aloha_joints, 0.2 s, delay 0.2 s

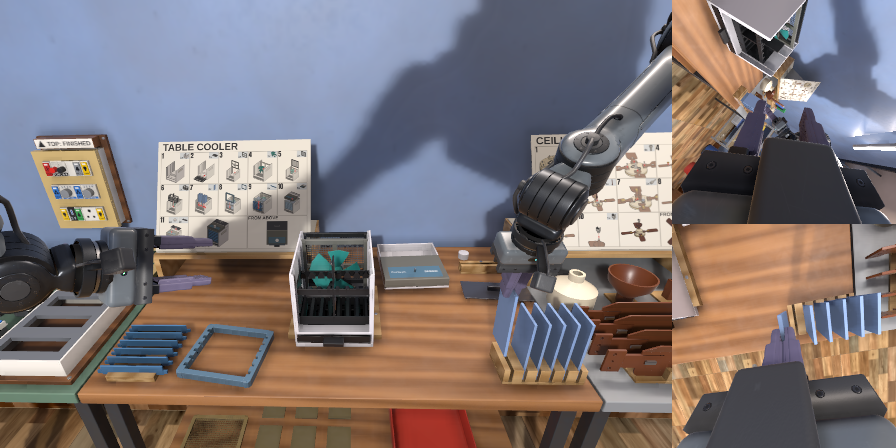R joints 22 51 -98 114 -5 -74 134, 196 -222 201, 26 -19 -95, -59 -81 0, 4. L joints 16 54 -45 77 -49 41 114, 404 245 323, 14 -92 -35, 33 -29 90, 44. Torso joints 772. Base. Camera -100 330 608, 76 -48 -44, -55 -83 -3
[0.276, 0.947, -0.778, 1.346, -0.862, 0.715, 1.991, 0.47, 0.383, 0.884, -1.715, 1.995, -0.085, -1.295, 2.344, 0.04, 0.772, 0.000, 0.000, 0.000]

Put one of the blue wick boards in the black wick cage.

[0.278, 0.946, -0.779, 1.345, -0.862, 0.715, 1.990, 0.47, 0.068, 0.692, -1.139, 2.028, -0.413, -1.484, 2.240, 0.00, 0.772, 0.000, 0.000, 0.000]
